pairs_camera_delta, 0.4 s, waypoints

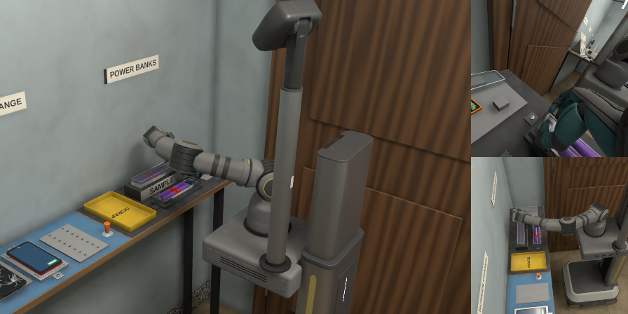R -156 73 1973, 11 69 72, 92 20 -33, 12, tips 14 22 91, 15 57 92, 5 37 62. Base. Camera 953, 5 -90 -43

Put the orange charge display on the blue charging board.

position x=+3 y=-14 z=+20 rotation rx=-2.3 ry=-30.1 rz=-14.0 grip=-1 thumb thumb_x=+0 thumb_y=+0 thumb_z=+0 index index_x=+0 index_y=-1 index_z=+0 middle middle_x=+0 middle_y=+0 middle_z=+0 | base forward=+0 left=+0 turn_left=+0.0
